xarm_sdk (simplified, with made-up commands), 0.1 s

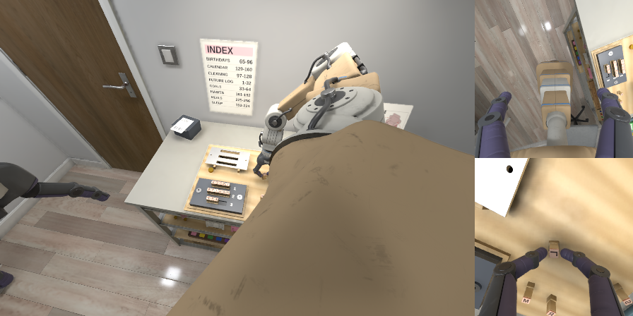R 170 -524 46, 0 0 -100, -70 -72 0, 19, tips 0 -18 145, 0 18 146. L 347 -2 409, 0 0 -100, 0 -100 0, 126, tips 0 75 146, 0 -74 147. Base. Head -60 50. Camera 53 -71 698, 32 -56 -77, -87 -50 0
right.set_servo_cartesian([169.7, -524.1, 45.8, 179.9, 0.2, -44.1])
right.set_gripper_position(128)
right.move_thumb(0.0, -18.1, 145.5)
right.move_index(0.0, 17.6, 146.3)
left.set_servo_cartesian([346.9, -1.7, 408.6, -179.9, 0.1, 0.0])
left.set_gripper_position(850)
left.move_thumb(0.0, 74.6, 146.0)
left.move_index(0.0, -74.0, 146.6)
base.move(0.0, 0.0, 0.0)
head.move(-60.0, 49.9)

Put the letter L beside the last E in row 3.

right.set_servo_cartesian([170.1, -524.3, 45.1, 179.9, 0.2, -44.1])
right.set_gripper_position(83)
right.move_thumb(0.0, -14.7, 145.5)
right.move_index(0.0, 14.0, 146.3)
left.set_servo_cartesian([347.0, -1.7, 408.5, -179.9, 0.1, 0.0])
base.move(-0.1, 0.0, 0.0)
head.move(-59.9, 49.9)
